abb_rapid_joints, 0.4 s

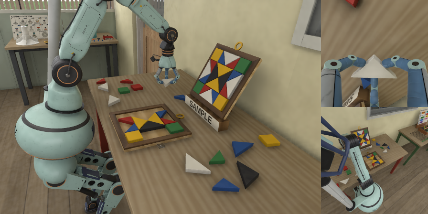R joints -1 14 106 0 48 -6, 446 11 876, 1 1 -100, 99 11 2, 41, tips 0 -30 133, 24 13 132, -24 14 132. Torso joints 155. Base. Camera -36 -1009 1323, 36 81 -47, 92 -39 2
MoveAbsJ [-1.2,13.8,105.5,0.2,48.5,-5.5], vmax, fine, tool0;
g_MoveTo 41.1;
Set_thumb [0.0,-30.1,133.0];
Set_index [24.2,13.2,132.2];
Set_middle [-24.5,13.6,131.9];
Set_torso [155.0];
Set_base [0.0,0.0,0.0];

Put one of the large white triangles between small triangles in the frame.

MoveAbsJ [11.2,4.4,120.8,3.3,43.7,16.8], vmax, fine, tool0;
g_MoveTo 26.3;
Set_thumb [0.0,-25.2,131.1];
Set_index [16.3,10.2,129.0];
Set_middle [-16.3,9.4,127.9];
Set_base [-0.1,0.0,0.0];
